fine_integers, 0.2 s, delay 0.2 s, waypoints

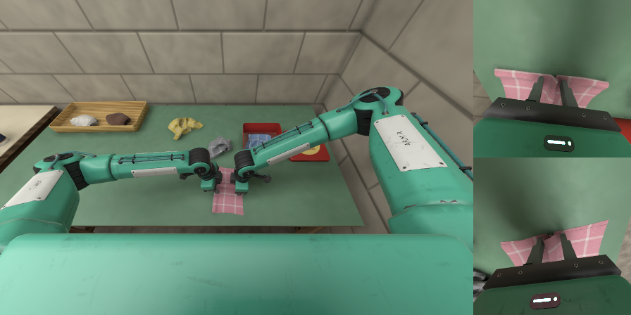R 419 -11 15, 1 9 -100, -100 4 0, 35. L 427 87 15, -1 -19 -98, 100 -5 0, 35. Base. Head 0 54. Camera 127 1 662, 58 0 -81, 0 -100 0
41873,-1052,1453,-21291,22177,943,3455,42723,8683,1495,21783,20624,-2082,3452,0,0,0,22,9485

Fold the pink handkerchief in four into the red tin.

41844,-1081,1253,-21367,22050,937,3426,42718,8685,1096,21757,20739,-2175,3136,-3,32,5,30,9484
